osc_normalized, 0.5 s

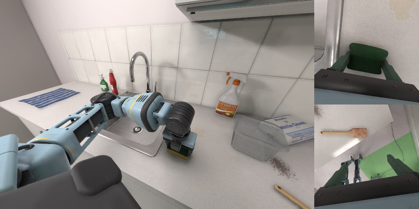R 426 -358 1146, 0 0 -100, 0 -100 0, 110. L 464 187 931, 27 7 -96, 25 -97 0, 83. Camera 187 60 1317, 64 58 -51, 67 -74 0

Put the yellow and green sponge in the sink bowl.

[0.000, 0.000, 0.000, 0.000, 0.000, 0.000, -1.00, 0.050, -0.004, 0.001, -0.004, 0.001, 0.001, -0.49]
